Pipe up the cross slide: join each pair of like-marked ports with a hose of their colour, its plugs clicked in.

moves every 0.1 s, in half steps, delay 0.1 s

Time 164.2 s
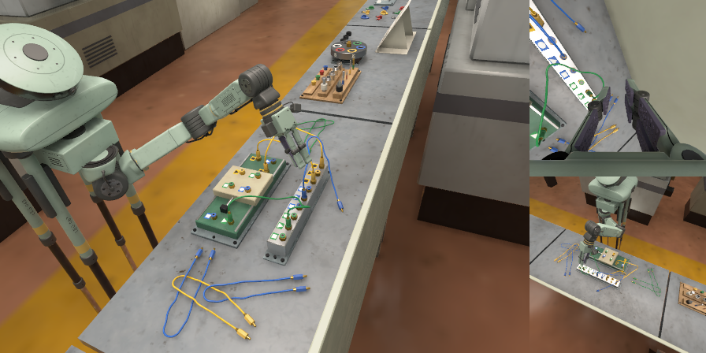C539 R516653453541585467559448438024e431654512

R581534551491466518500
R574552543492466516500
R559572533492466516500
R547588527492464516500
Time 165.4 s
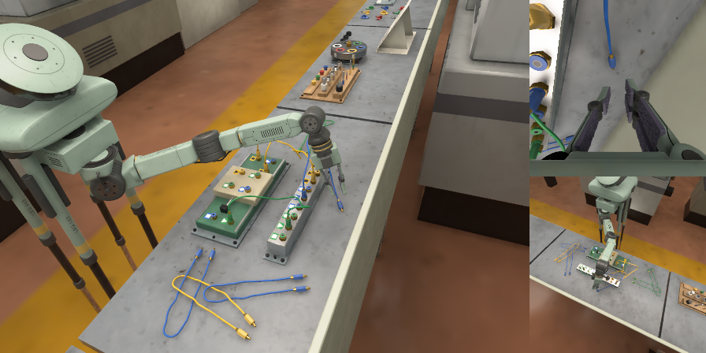C539 R543703469528593475596472506024e439670497

R503528506
R501508503500498500500
hold
hold
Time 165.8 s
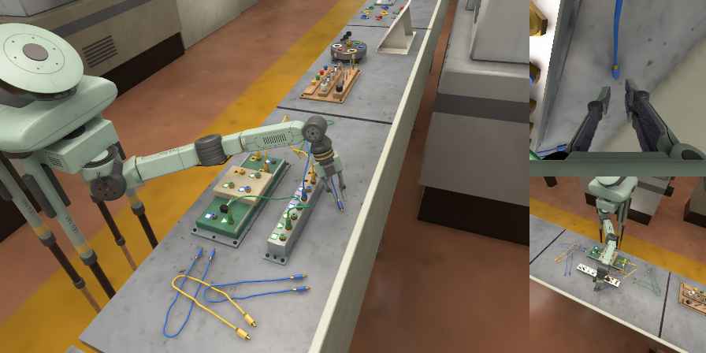C539 R544708470528593475596473510024e439673498

R503522506502500501500
R509542514502498501500
R509546514
R506532510
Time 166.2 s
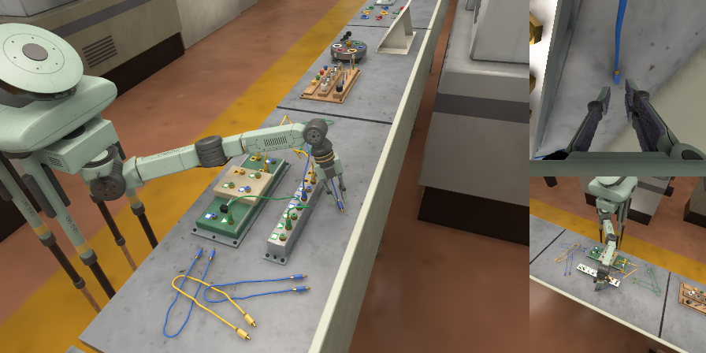C539 R545714472528593477596474511024e440675498

R501520507
R500512504
R501506503
hold
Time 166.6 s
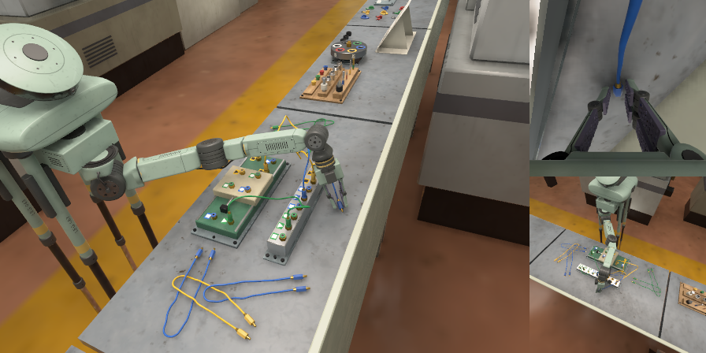C539 R545717473528593476596474511024e440677499

hold
R501498498500500500476
hold
R500500500
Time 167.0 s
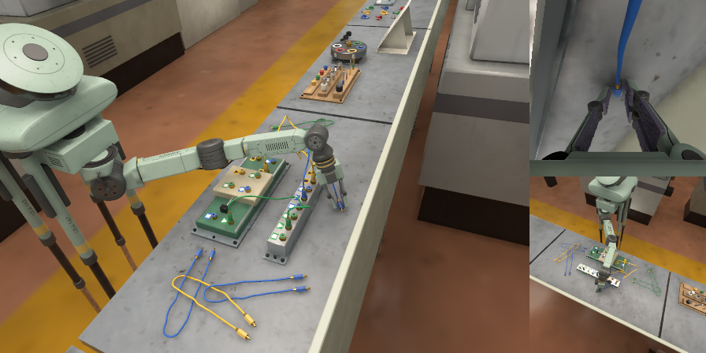C539 R545717473528593476596474511020e440677498

hold
hold
hold
hold
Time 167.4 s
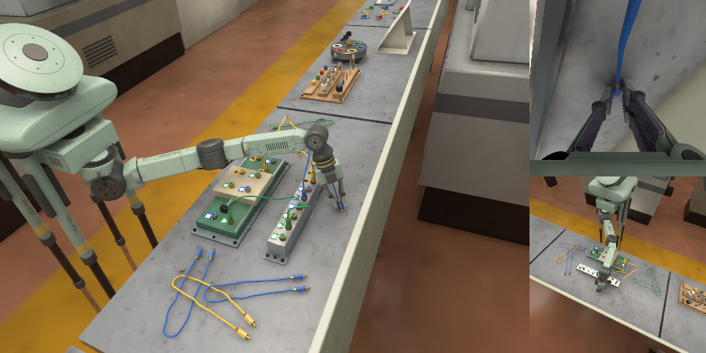C539 R545717473528593476596474511015e440677499

hold
hold
hold
R499476502
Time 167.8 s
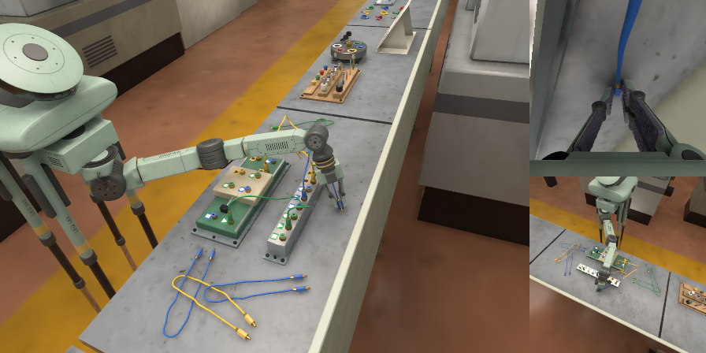C539 R545717473528593476596474511015e440677499

R496450503503504499500
R492422503511510492500
R487410507517516489500
R485400512519520485500e488464528
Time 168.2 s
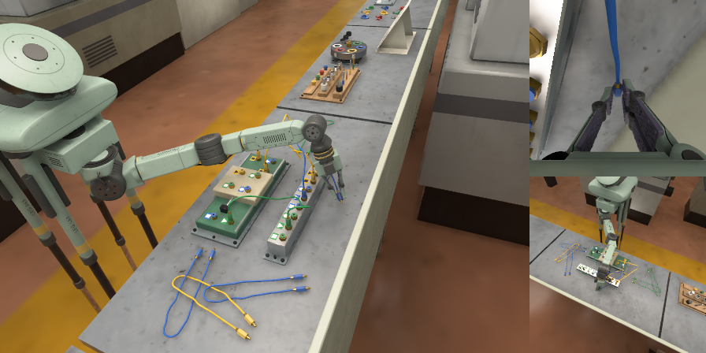C539 R544706473531593480595470505015e439672499

R479394514522522484500
R478396516523522487500
R476394519523522487500
R474398520523520487500
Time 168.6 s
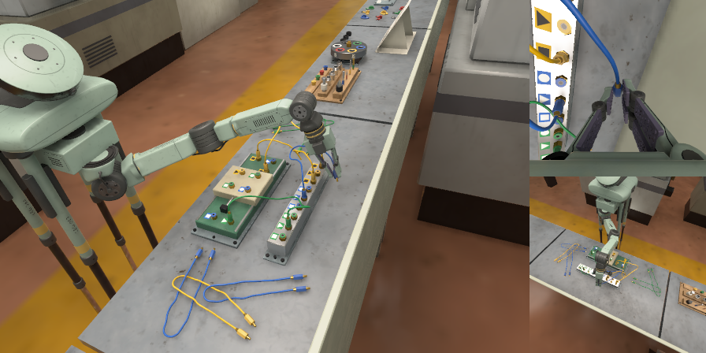C539 R539681477539592490590460482015e435660505

R472398524525522486500
R466402530524522488500
R461410536523520490500
R446432551525520491500
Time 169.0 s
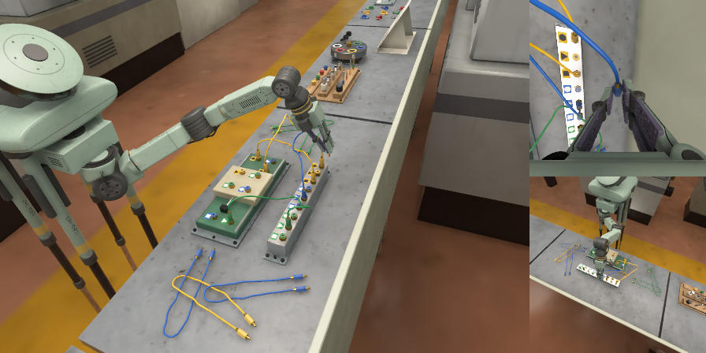C539 R532660484547588500581457461015e430650511

R433458564526520489500
R426478572525520491500
R423486575524518492500
R421492574525518495500e435510590
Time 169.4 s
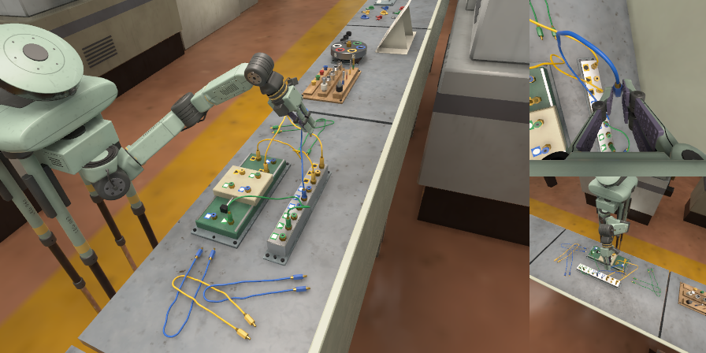C539 R519653496554584508572459443015e421648527

R420496576528518494500
R425502576527518496500
R425510576527516496500
R426528572527516496500
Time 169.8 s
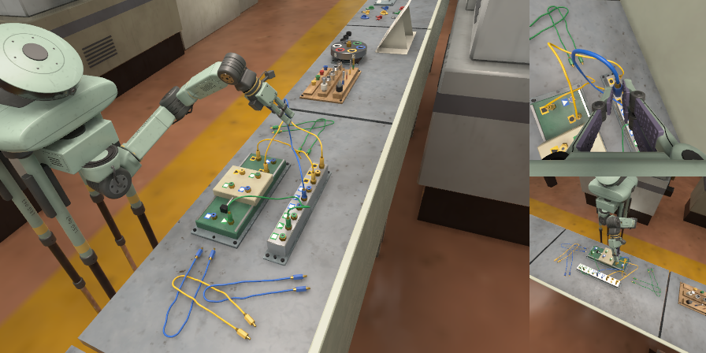C539 R502652512560578517561469427015e406650546

R435550563527516496500
R453576548527516496500
R466594534529516497500
R478600520529514497500
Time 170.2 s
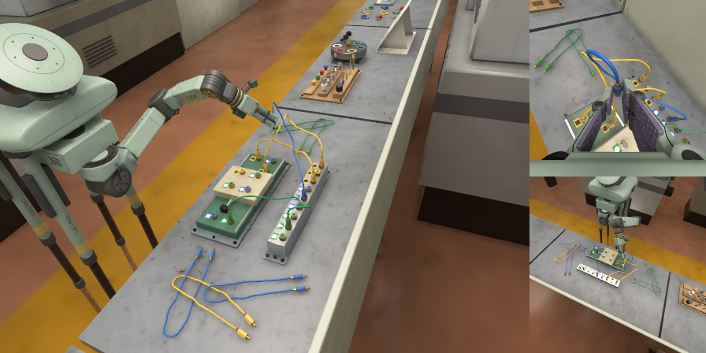C539 R490665524566571525550483415015e388658560

R487602511527514496500
R493594505524512497500
R494584503521510499500
R496564503513506500500
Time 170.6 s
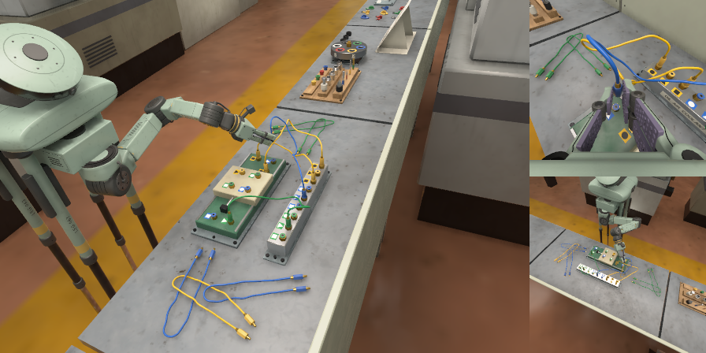C539 R487685527571563532542499409015e380668566

R497550501509504500500
R499528502
R500510500
hold
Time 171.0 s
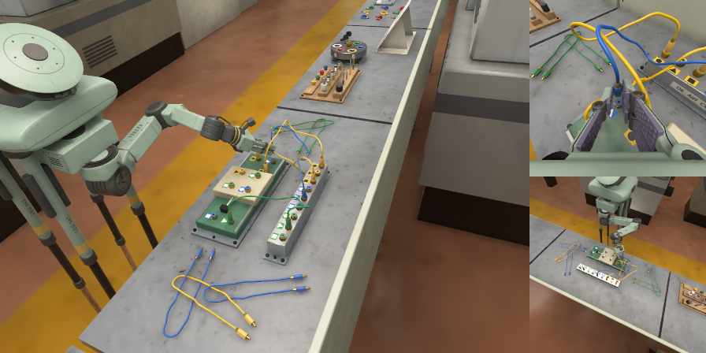C539 R487694527572561534539505408015e379673568

hold
hold
hold
hold
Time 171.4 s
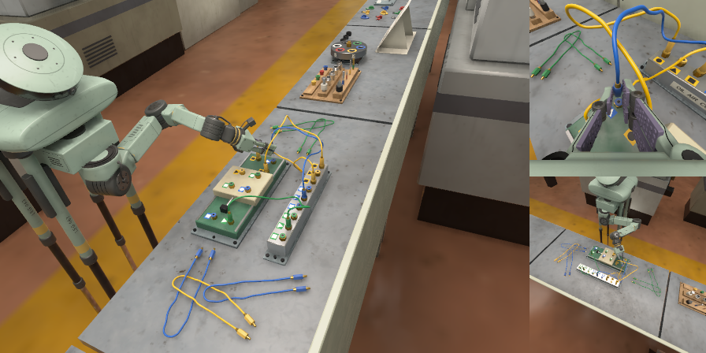C539 R487694527571561534539505408015e379673568

hold
hold
hold
R500518500496500500500
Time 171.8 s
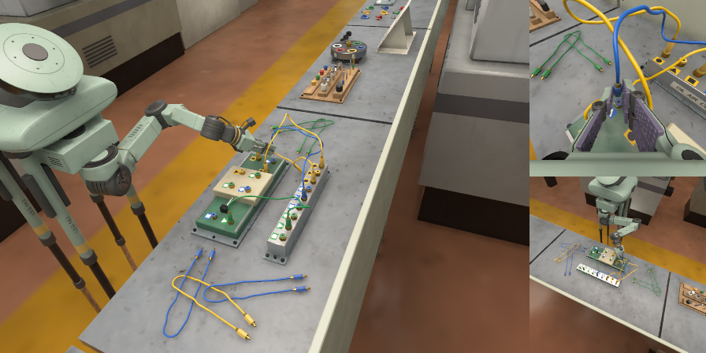C539 R487694527571561534539505408015e379673568

R499534502492500498500
R499536502
R500526500
R501522498
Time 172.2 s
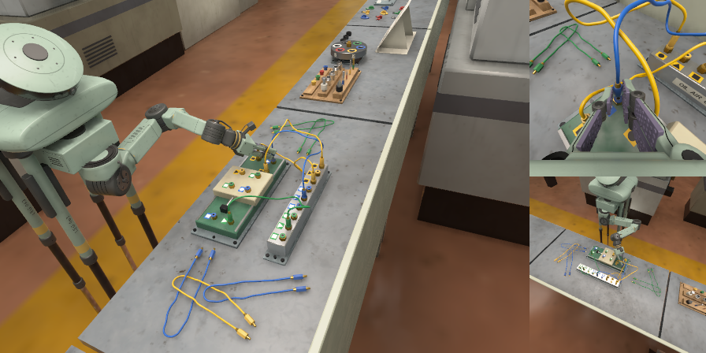C539 R486700527572562532539501408015e378677568

R500520500
R500520500497500501500
R502524501498500504500
R502524501497500505500
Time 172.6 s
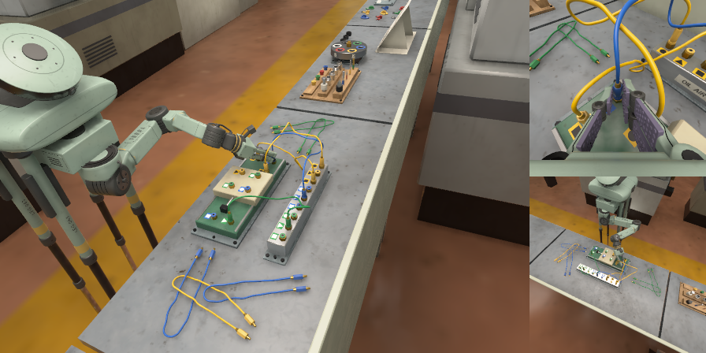C539 R486703527572561531539500408015e377679569

R504530502496500507500
R504534502497500510500
R504532502497500510500
hold
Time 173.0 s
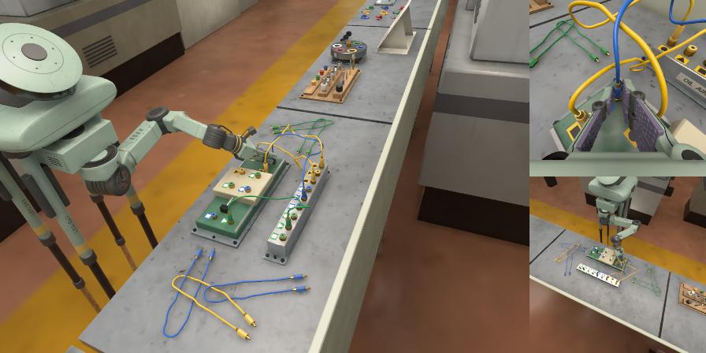C539 R486704527572562531539501408015e378680569

hold
hold
R502518501497500505500
R500508500498500504500
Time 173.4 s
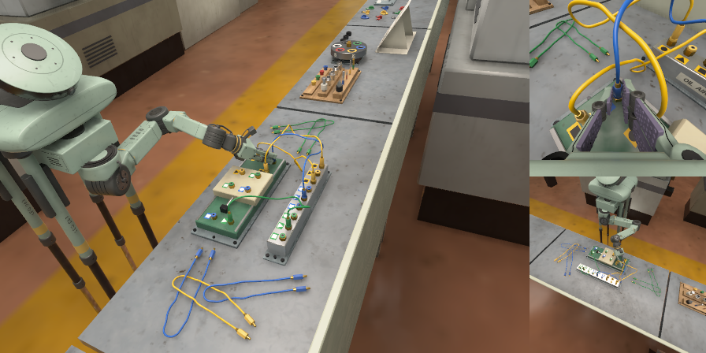C539 R486704527572562531539500408015e377680569

R500502500499500502500
R500498500499500502510
hold
hold
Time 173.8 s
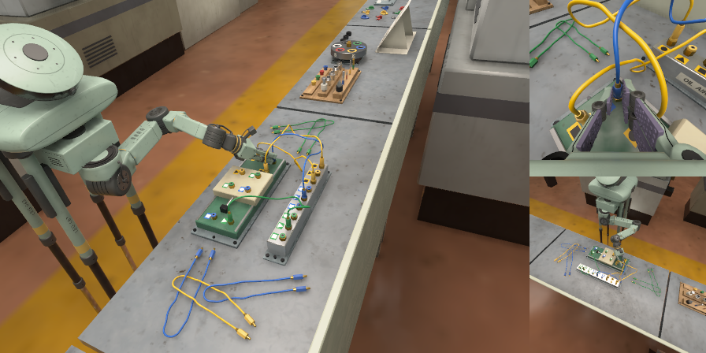C539 R487704527572562531539500408016e377680569

hold
hold
R498498499
R495496497
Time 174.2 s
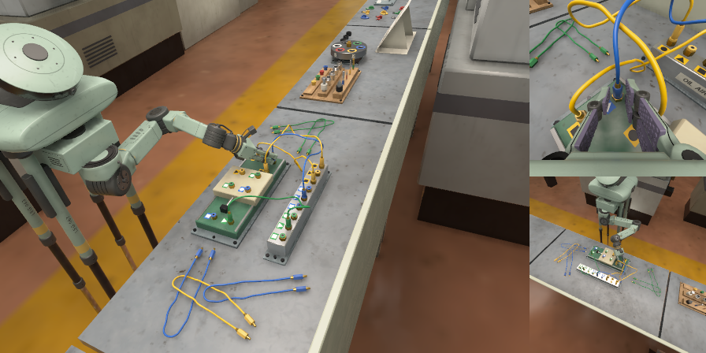C539 R486704527572563531539500408025e377680569

R487490495
R480482492
R474474489
R471466487
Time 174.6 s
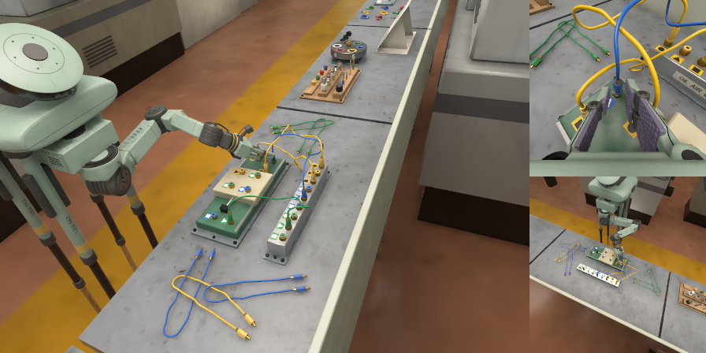C539 R483701526572563531539500408025e376679569

R476444490
R482422491
R484408492
R481402493
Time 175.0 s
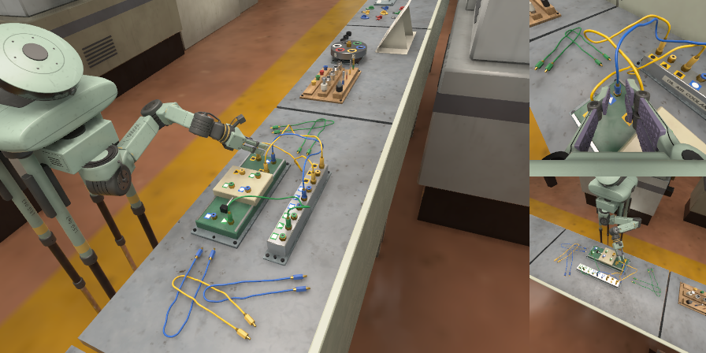C539 R478685523572563531539500408025e375670568

R483398493
R483400493
R486414493
R488428494
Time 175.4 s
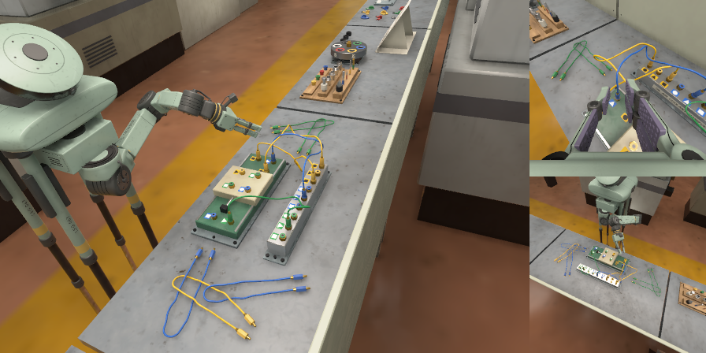C539 R474664522572563530539500408025e375659566

R493460496
hold
hold
hold
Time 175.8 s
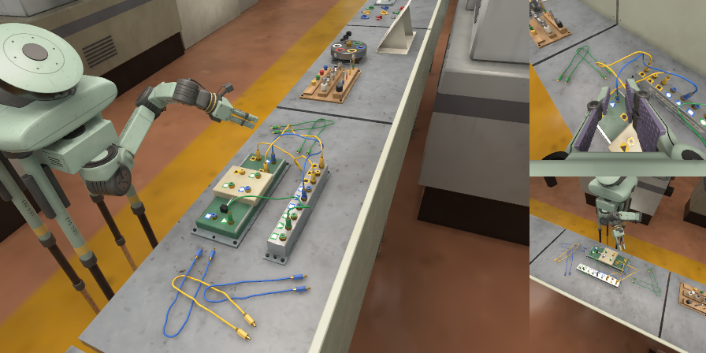C539 R473659521572563531539500408025e375657565

hold
B504495500
B512487500
B520477500
B526470500
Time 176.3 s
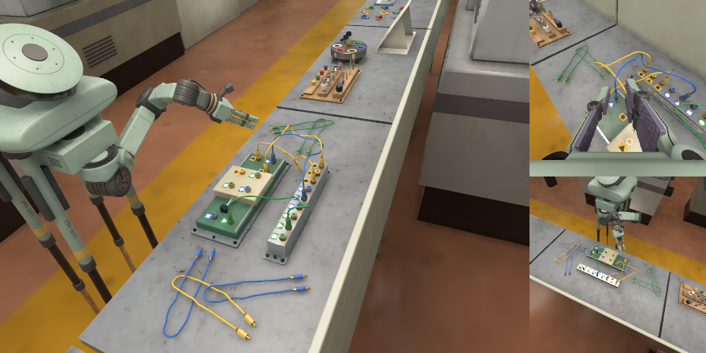C539 R474659517572563530539500408025e377657559

B530466500
B531464500
B529466500
B525471500
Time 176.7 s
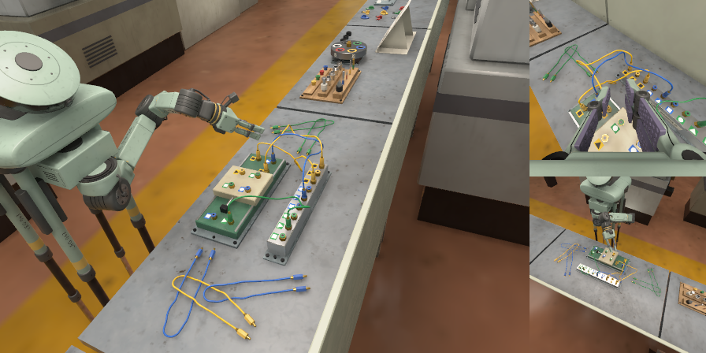C539 R479659500572563531539500408025e381657544

B520478500
B512487500
hold
hold
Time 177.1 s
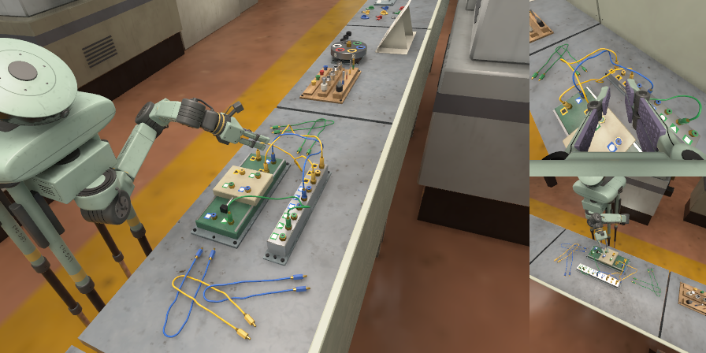C539 R483659487572563531539501408025e385657531

hold
hold
hold
hold
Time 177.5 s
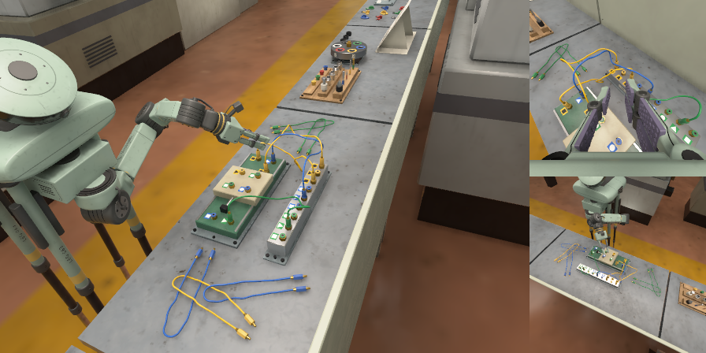C539 R483659488572563531539500408025e385657532

R497482485501502503500
R492466467502504505500
R492464442507510513500
R491474421511516522500
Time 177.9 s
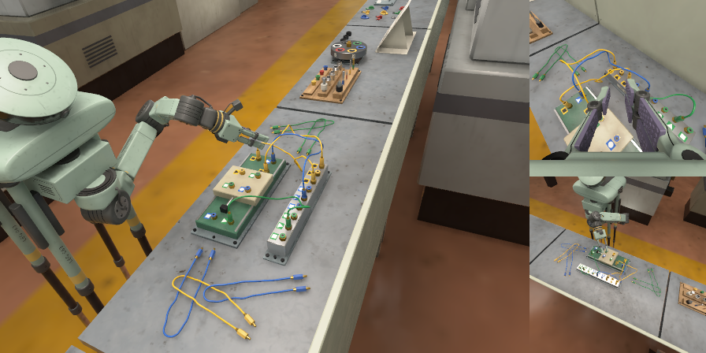C539 R482655484571564530538502407025e386653530

R493482406513520527500e572460452
R489492404511522526500e591490450
R484496406511524526500e593500447
R480498408511524526500e574486444
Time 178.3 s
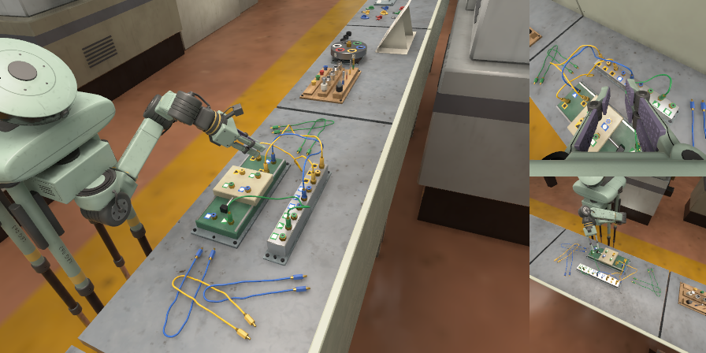C539 R480651466563573526523515404025e401646520

R474500412509524525500e554474444
R467504415509524527495e543474448
R461516419509526527500
R458530429508526524500e522484466
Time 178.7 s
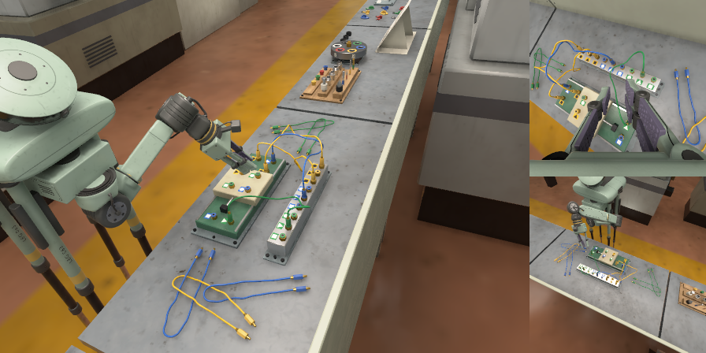C539 R474651446552583522501525403023e414642508

R458546438505528525500e513490480
R458556447503528524500e511496488
R457568453503528524500
R457574457503530524500
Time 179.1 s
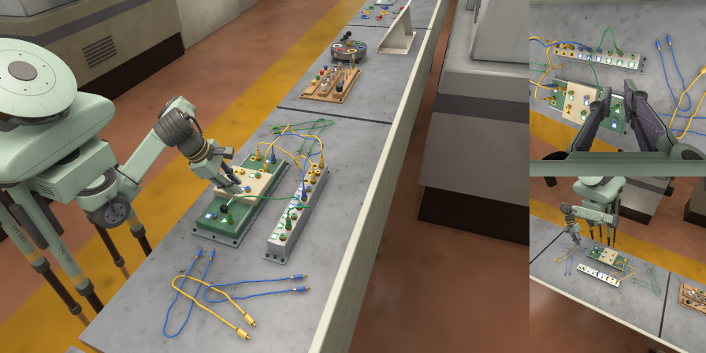C539 R465660433540590517477528407020e418639503

R459578463500530525500
R458578464499530524500
R454576463500530522500e517526498
R448572462500530522500e508510497
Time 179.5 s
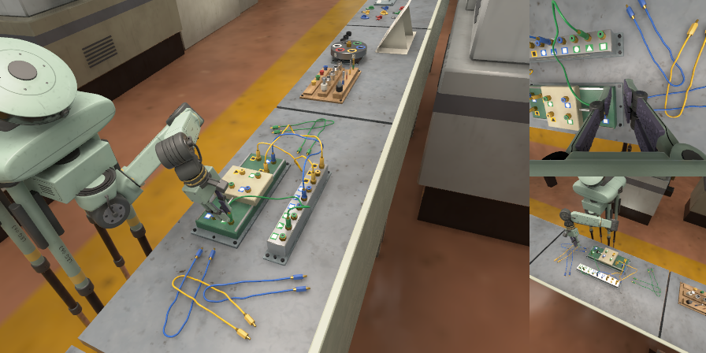C539 R454679423525596510450522416020e424647501

R438562459498530521500e514516494
R428554456495530522500
R418546453495530522500
R413538455494530520500
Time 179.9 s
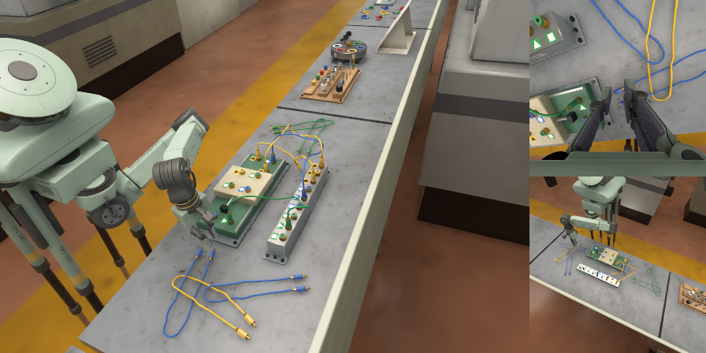C539 R440692414512599505429512430020e429651498

R410536456493530519500
R412540457493530519500
R424544465493526519500
R441546474493522514500
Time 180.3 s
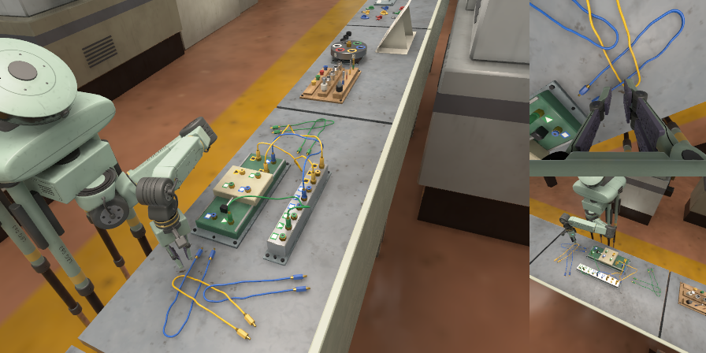C539 R423699406501600500416500445020e434655494

R462544482494516511500
R479540489496510507500
R491524495
hold
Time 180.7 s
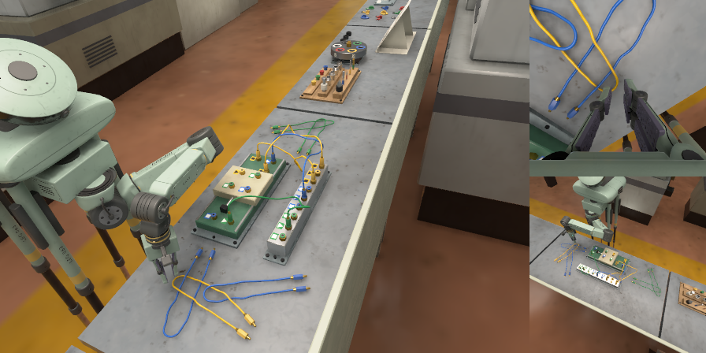C539 R414709401492600497410491456020e438663491

R500500500
hold
R502504501
R502524501
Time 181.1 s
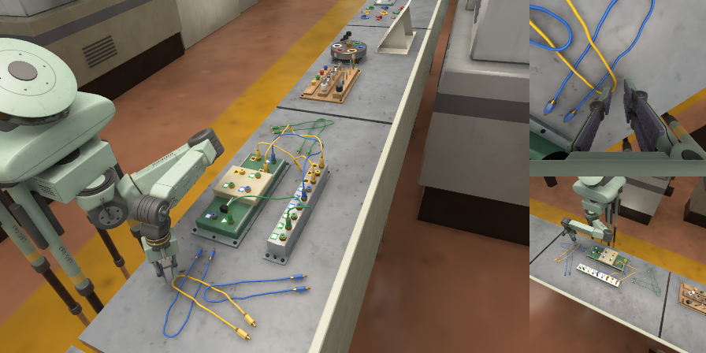C539 R414710401492600496410491456020e438663491

R503542499498500499500
R503544499
R502536501
R500522500
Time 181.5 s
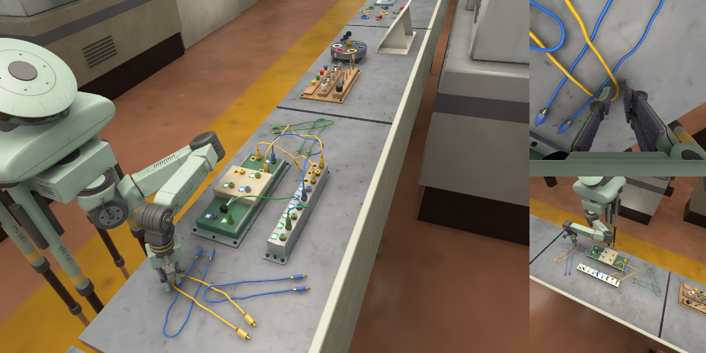C539 R414719401492600496410491456020e439667492

R500512500
R500506500
hold
R500506500500500500481
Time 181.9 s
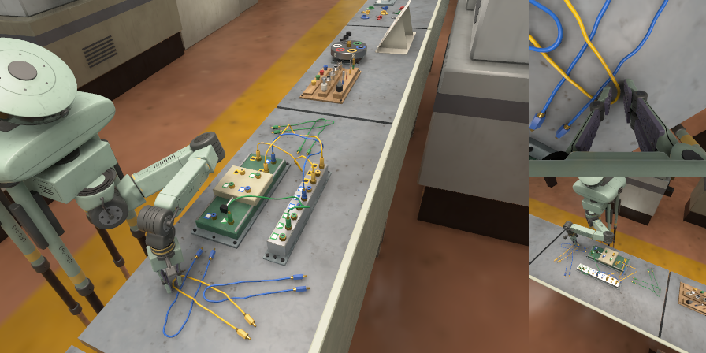C539 R414719401493600495410491456020e439667492

hold
hold
hold
hold
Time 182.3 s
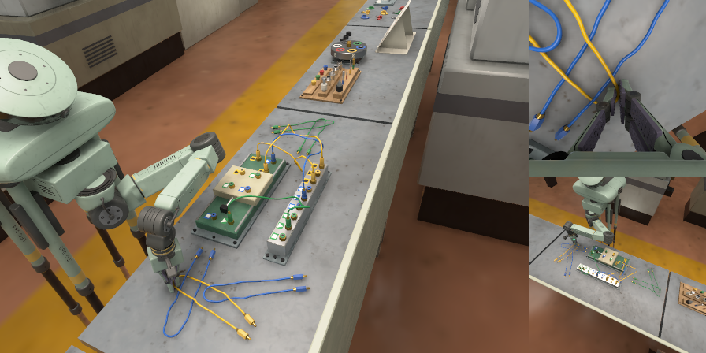C539 R414720401493600495410491456004e439668492

hold
hold
hold
hold
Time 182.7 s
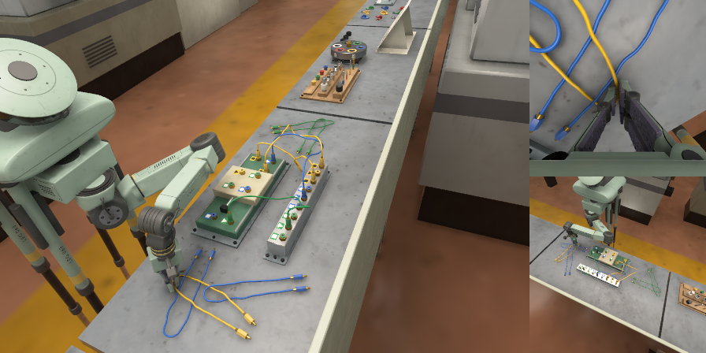C539 R414720401493600495410491456004e439668492

hold
hold
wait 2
R499500502
hold
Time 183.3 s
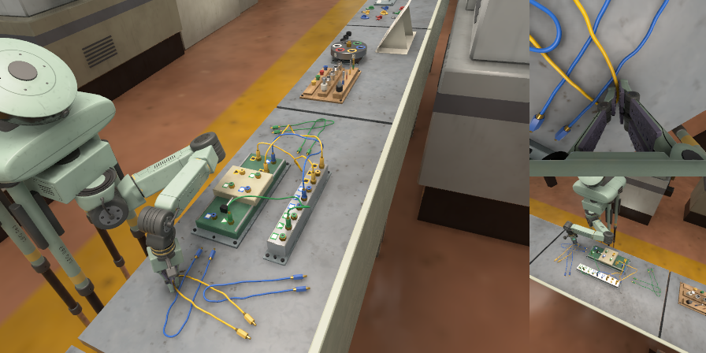C539 R414720401493600495410491456003e439668492

hold
hold
R501484498
R504466497
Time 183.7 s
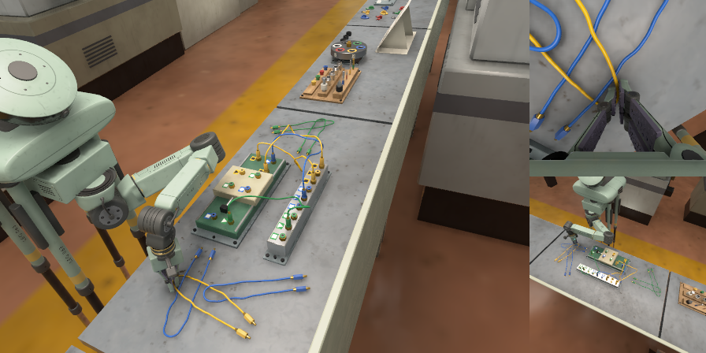C539 R414720402493600495410491456003e438668492

R510450494
R519436490498500499500
R528420485491500491500
R536410483485500481500e489470503
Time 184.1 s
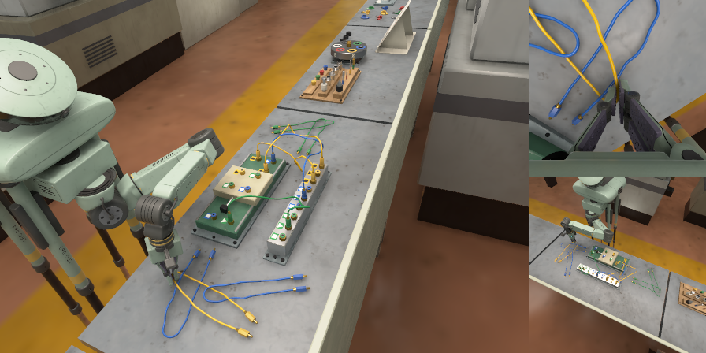C539 R418706399495600493410492457003e437661491

R542404479482500475500
R547406475478500473500
R551406475478500473500
R551410475478500473500
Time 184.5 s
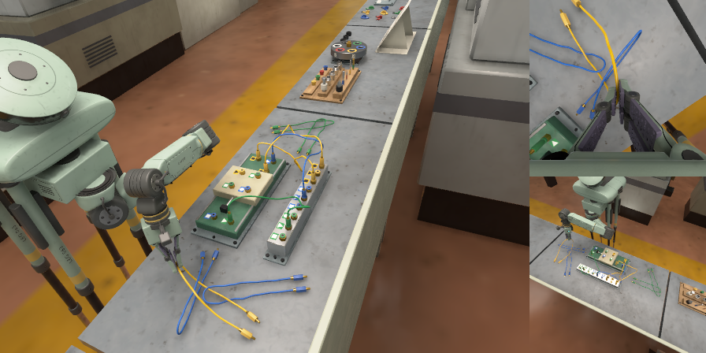C539 R426687395511597480410502457003e435656492

R552408473479500471500
R552406473479498471500
R552406473479498471500
R551410475479500471500
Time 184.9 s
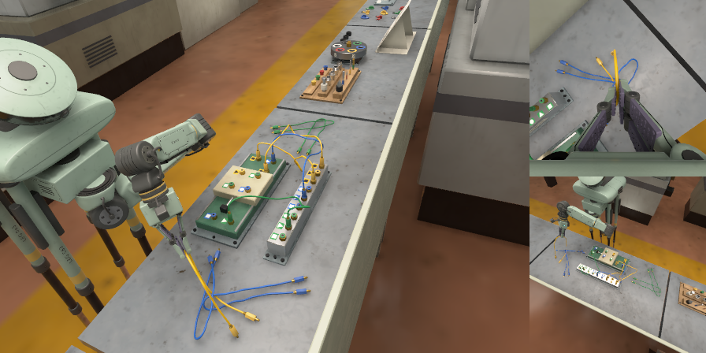C539 R439665389533587464412515455003e432649492

R553410476479498471500
R552416478480496474500e497486494
R551428479476488481500e498492495
R550440481472480488500e497492496
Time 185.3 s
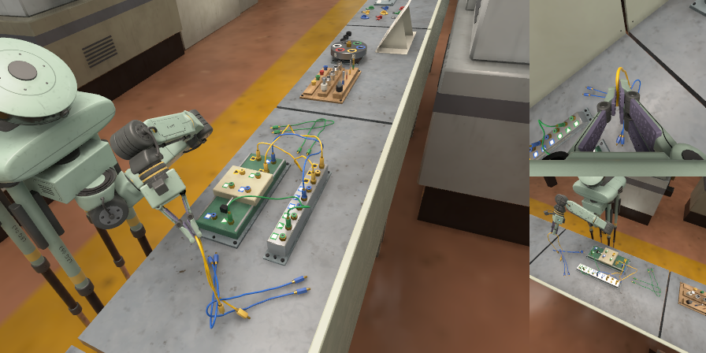C539 R449649385547576454416523451003e431646491

R556446484472474497500e499490493
R560452484474474502500e506494485
R566460485479476505500e520508470
R562472489486480506500e525514466
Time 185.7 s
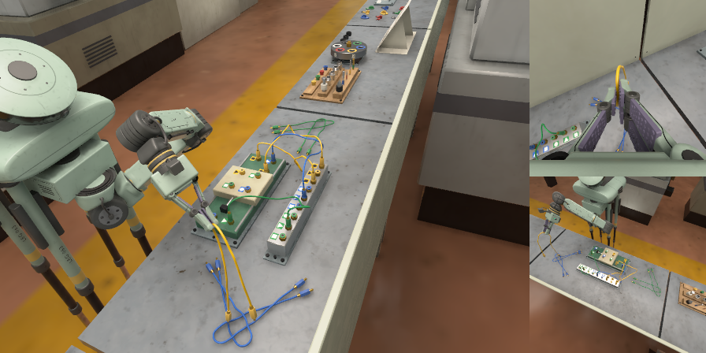C539 R463637381557566451428511431003e433645487

R539486493491488504500
hold
hold
hold
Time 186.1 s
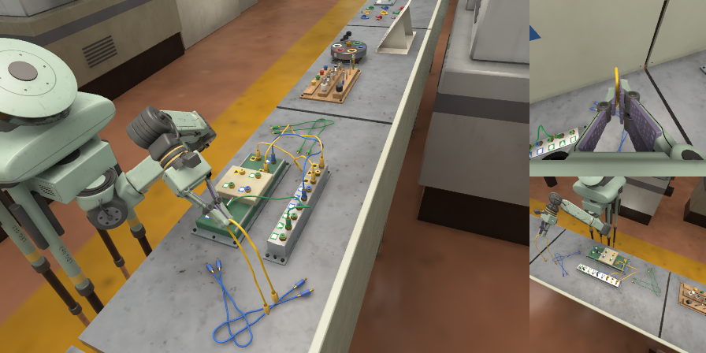C539 R468635380558565451432507427003e435646484

hold
hold
hold
hold
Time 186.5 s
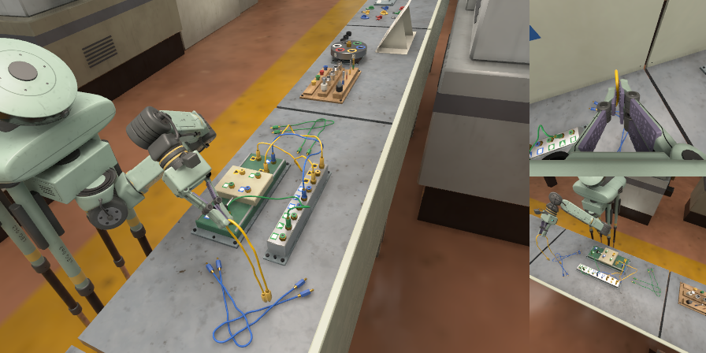C539 R468635380558565451432507427003e435646484

hold
hold
hold
hold
